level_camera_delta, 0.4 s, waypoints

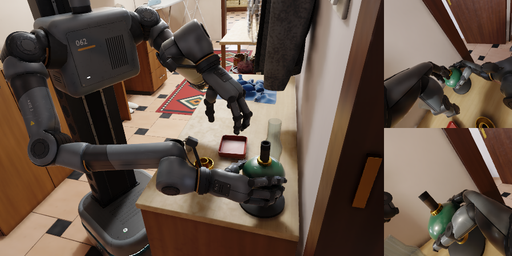R 138 452 508, 77 26 58, 60 -3 -80, 96, tips 17 -10 123, 29 104 124, 6 104 125, -17 99 121. L 58 344 588, 0 100 0, -75 0 66, 70, tips 16 -4 124, 27 -90 125, 6 -90 125, -13 -40 66. Base. Camera 549, -4 52 86, 100 8 0

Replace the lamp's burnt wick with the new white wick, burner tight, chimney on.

R500502500501500501487t504525504i501486503m497488501r500500500 L565450443499488499501t500500500i500500500m500499500r500500500 B500500500
